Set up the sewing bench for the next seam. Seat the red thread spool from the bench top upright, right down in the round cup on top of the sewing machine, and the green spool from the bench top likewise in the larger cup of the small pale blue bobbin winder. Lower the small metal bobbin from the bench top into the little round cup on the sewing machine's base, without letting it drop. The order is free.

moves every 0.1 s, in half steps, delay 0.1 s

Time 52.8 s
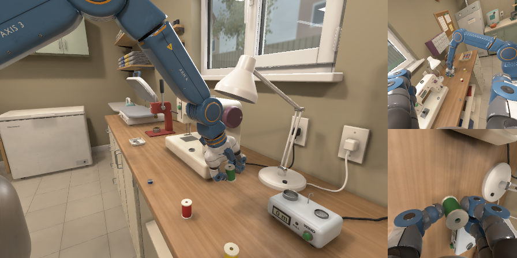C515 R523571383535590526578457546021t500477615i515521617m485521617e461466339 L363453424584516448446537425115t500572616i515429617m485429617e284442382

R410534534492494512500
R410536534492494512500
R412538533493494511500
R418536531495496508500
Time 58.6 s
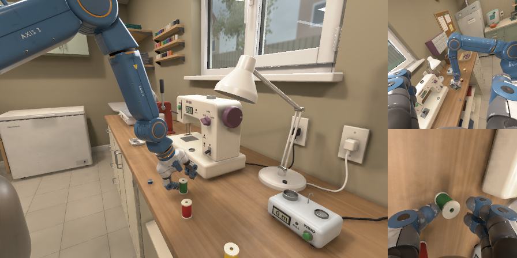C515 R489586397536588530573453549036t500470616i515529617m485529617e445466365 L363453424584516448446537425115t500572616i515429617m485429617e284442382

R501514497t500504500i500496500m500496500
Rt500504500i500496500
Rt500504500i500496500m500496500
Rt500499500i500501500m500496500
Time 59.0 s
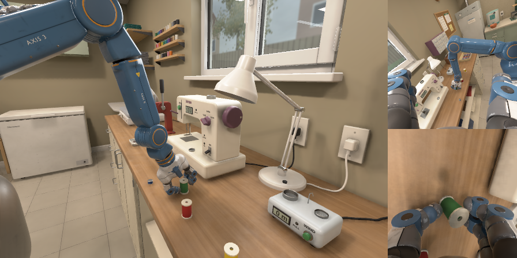C515 R489589397536588530573453549027t500474616i515524617m485525617e446469366 L363453424584516448446537425115t500572616i515429617m485429617e284442382

Rm500496500
R500498500t500502499i500498500m500500499
R506490498t500506498i500496499m500499499
R515480494
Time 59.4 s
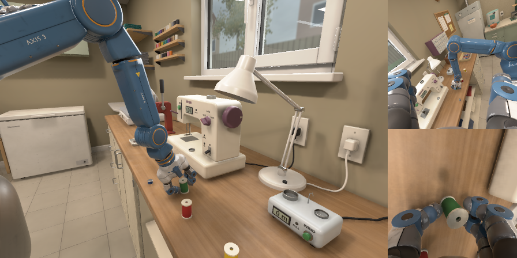C515 R489589397536588530573453549027t500474616i515525617m485522617e446469366 L363453424584516448446537425115t500572616i515429617m485429617e284442382

R535468485t500503499i500498499
R557462476501502497500i500498499
R574458470503504497500t500503499i500497499m500498499
R584458467503506497500m500497499
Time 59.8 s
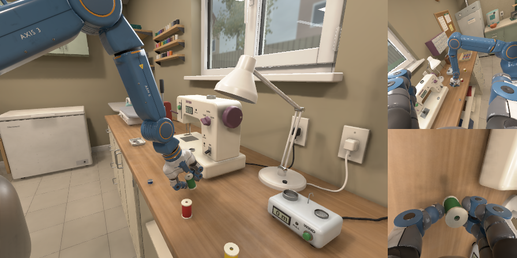C515 R496583394537588531573452549023t500477615i515523617m485522617e449465360 L363453424584516448446537425115t500572616i515429617m485429617e284442382

R587458465503506497500
R589460465503506497500
R589464465502506495500t500504499i499497499
R590468466504506494500
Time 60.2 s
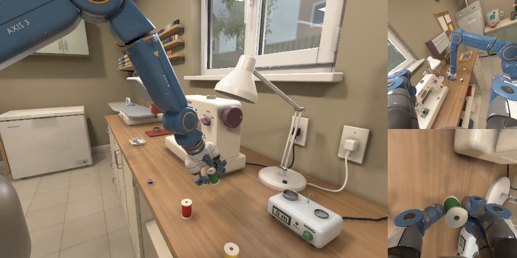C515 R515574387541586531574449545022t500477615i515522617m485522616e457464345 L363453424584516448446537425115t500572616i515429617m485429617e284442382

R592474466504506494500i499496499
R593478463504506494500t500504498m500497499
R593482463505506496500t500505498
R593488463503506497500
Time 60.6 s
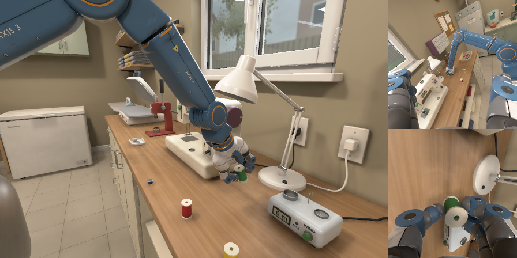C515 R535568379546583531573445540021t500478615i515522617m485522616e464468333 L363453424584516448446537425115t500572616i515429617m485429617e284442382

R594494465503504497500i500495498m501496499
R590498466503504497500
R578504469503504497500t500506497
R560508478i499494498m500495498
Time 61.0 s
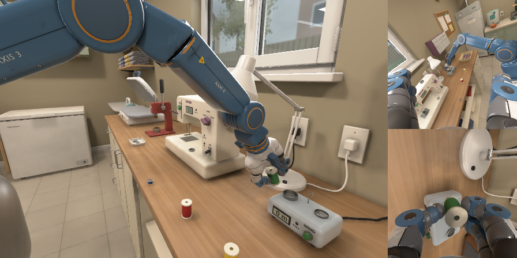C515 R556567371548582531574443536021t500478615i516522617m485521617e471481324 L363453424584516448446537425115t500572616i515429617m485429617e284442382

R537512486
R518512491
R506508498
hold
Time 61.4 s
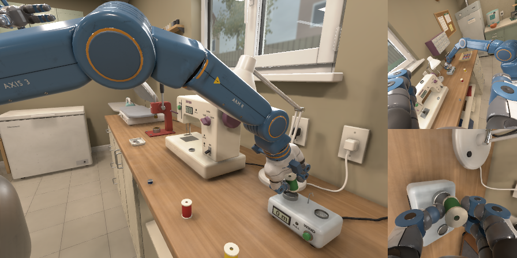C515 R565570367549581531574442535021t500478615i515522617m485521617e474491322 L363453424584516448446537425115t500572616i515429617m485429617e284442382

R498500501499500498500
hold
hold
hold
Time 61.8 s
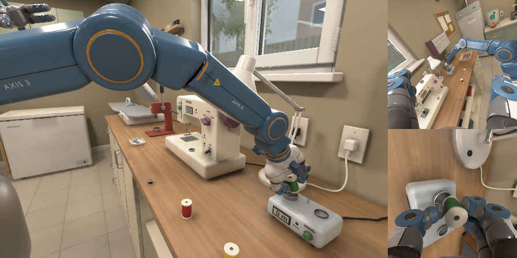C515 R565570367550581531573442535021t500478615i515522617m485521617e474491322 L363453424584516448446537425115t500572616i515429617m485429617e284442382

hold
R494490502
R483484506
R461484515499500503500
R438490523497498503500
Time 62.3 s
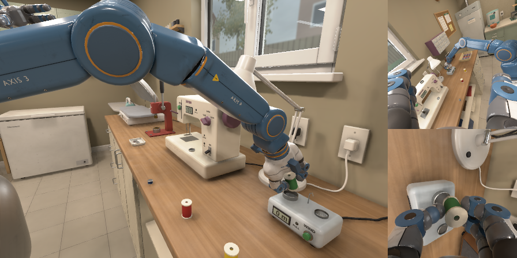C515 R563568368550581531573441535021t500478615i515522617m485521617e474488322 L363453424584516448446537425115t500572616i515429617m485429617e284442382

R419496530495496504500
R409504532494496507500
R406512533492494507500
R406518535492494507500
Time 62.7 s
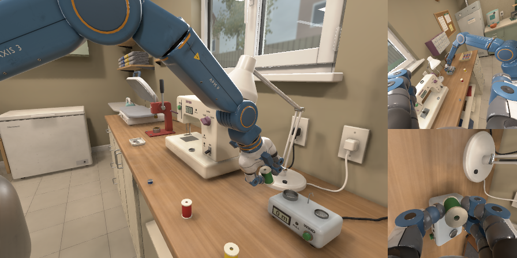C515 R547567374547583529574445538021t500478615i515522617m485521617e468475328 L363453424584516448446537425115t500572616i515429617m485429617e284442382

R408522534491494510500
R410526534491494510500
R410528534492494507500
R410528534492494507500
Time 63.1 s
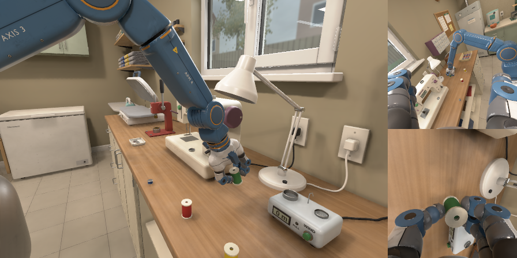C515 R527572382540588526575452545021t500478615i515522617m485521617e461467339 L363453424584516448446537425115t500572616i515429617m485429617e284442382

R410530534490494508500
R410534534492494507500
R412536533494496507500
R419536530494496507500
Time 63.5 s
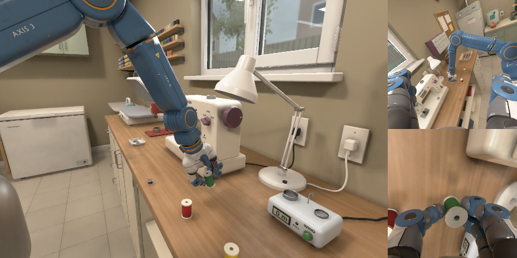C515 R507579389534591522575459551021t500478615i515522617m485521617e453465353 L363453424584516448446537425115t500572616i515429617m485429617e284442382

R431534526495496504500
R447532518497498503500
R466526513
R483518506
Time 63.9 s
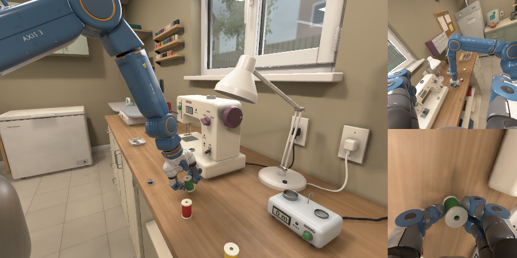C515 R492587395531593520575463555021t500478615i515522617m485521617e446467365 L363453424584516448446537425115t500572616i515429617m485429617e284442382

R494510500
Ri498494498m502495498
hold
R500502500
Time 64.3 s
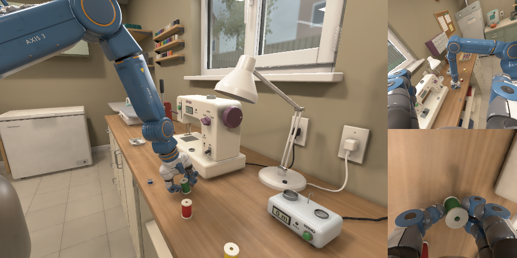C515 R490589396531593520576464554020t500478615i516522617m484521617e445469367 L363453424584516448446537425115t500572616i515429617m485429617e284442382

R500502500499500503500
R502502499499500513500
R506502500498500522500
R513502500497500527500
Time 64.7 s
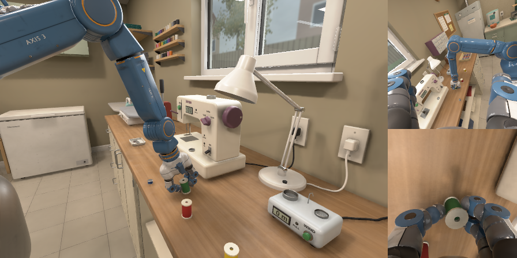C515 R490589396527594519577467555020t500479615i516521617m484521617e448469364 L363453424584516448446537425115t500572616i515429617m485429617e284442382

R511502500497500527500
R506500500500500517500t500505498i496495497e540518453
hold
hold
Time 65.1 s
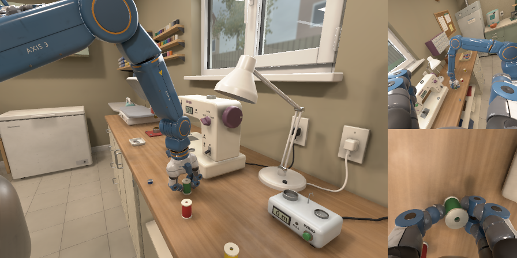C515 R492589396510598518582481555020t500479615i516521617m484521617e459472352 L363453424584516448446537425115t500572616i515429617m485429617e284442382

hold
Rt500503499i498497499m502497499
Rt500500499i500500501m501500500
Rt500499500i500501500m500501500
